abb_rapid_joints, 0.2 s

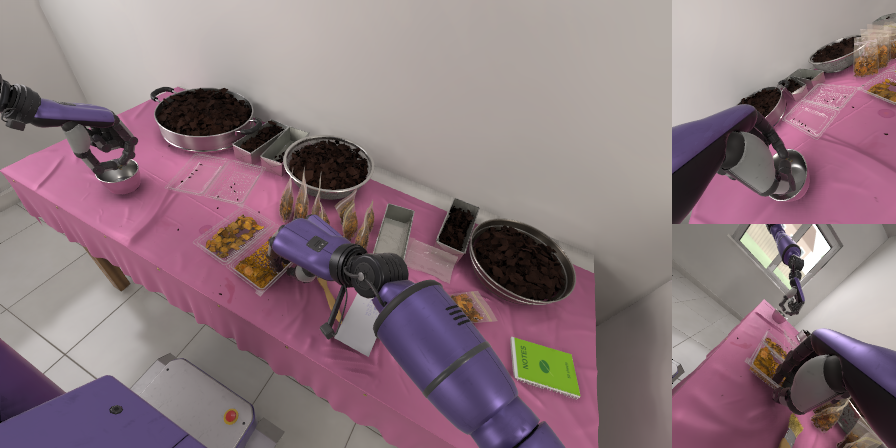R joints 51 58 -69 121 -91 32 139, 582 -140 36, 18 34 -92, 12 92 36, 6, tips 26 65 217, 41 96 220, 10 97 219, -18 73 103, -38 72 94. L joints 23 91 -37 134 49 -42 57, 584 471 92, 5 -15 -99, -99 12 -6, 0, tips 28 -67 195, 32 -97 198, 11 -77 116, -18 -72 103, -38 -71 94. Torso joints 413. Camera 169 -429 779, 62 25 -74, 47 -87 10
T_ROB_R: MoveAbsJ [50.5,58.4,-68.6,121.0,-90.5,31.8,139.4], vmax, fine, tool0;
T_ROB_R: g_MoveTo 5.6;
T_ROB_R: Set_thumb [26.1,65.0,217.4];
T_ROB_R: Set_index [41.2,96.2,219.8];
T_ROB_R: Set_middle [10.4,97.4,219.2];
T_ROB_R: Set_ring [-17.6,73.1,103.1];
T_ROB_R: Set_little [-37.6,71.5,93.6];
T_ROB_L: MoveAbsJ [23.2,90.7,-37.5,134.3,48.9,-41.7,56.5], vmax, fine, tool0;
T_ROB_L: g_MoveTo 0.0;
T_ROB_L: Set_thumb [28.1,-67.0,195.3];
T_ROB_L: Set_index [32.3,-97.5,198.1];
T_ROB_L: Set_middle [10.9,-77.4,116.2];
T_ROB_L: Set_ring [-17.8,-72.4,103.3];
T_ROB_L: Set_little [-38.0,-70.8,93.6];
Set_torso [412.7];

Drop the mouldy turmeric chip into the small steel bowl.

T_ROB_R: MoveAbsJ [50.6,58.5,-68.6,121.0,-90.6,31.8,139.4], vmax, fine, tool0;
T_ROB_R: g_MoveTo 0.0;
T_ROB_R: Set_thumb [27.0,69.4,216.2];
T_ROB_R: Set_index [40.5,92.8,218.8];
T_ROB_R: Set_middle [10.7,96.6,218.4];
T_ROB_R: Set_ring [-17.3,72.7,103.4];
T_ROB_R: Set_little [-36.7,71.7,93.8];
T_ROB_L: MoveAbsJ [21.9,92.3,-38.7,133.7,45.9,-39.3,58.9], vmax, fine, tool0;
T_ROB_L: Set_thumb [29.7,-69.7,194.2];
T_ROB_L: Set_index [33.7,-94.4,196.4];
T_ROB_L: Set_middle [10.9,-77.3,116.3];
T_ROB_L: Set_ring [-18.2,-72.8,102.8];
T_ROB_L: Set_little [-37.1,-70.7,93.6];
